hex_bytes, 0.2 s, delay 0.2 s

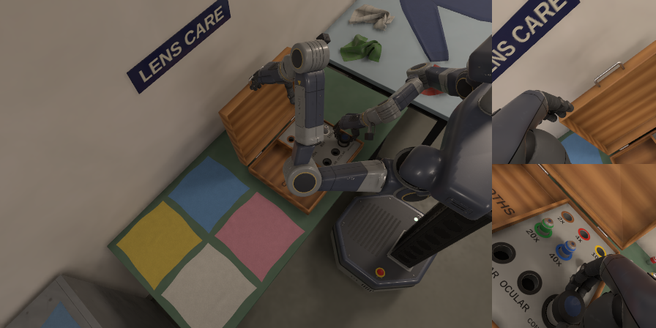R 286 1153 729, 0 100 -2, -90 1 45, 35, tips 15 21 124, 24 71 125, 6 70 125, -10 43 55, -22 42 51. L 11 738 641, 0 100 0, 75 0 -66, 96, tips 15 12 123, 21 -106 124, 4 -106 125, -13 -107 122, -28 -104 102. Base. Camera 1224, -9 87 48, 99 11 0

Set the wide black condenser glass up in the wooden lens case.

803801837800800800C94800800800800800800800800800800800800800800800800800800800800800000800800800800800800800800800800800800800800800800800800
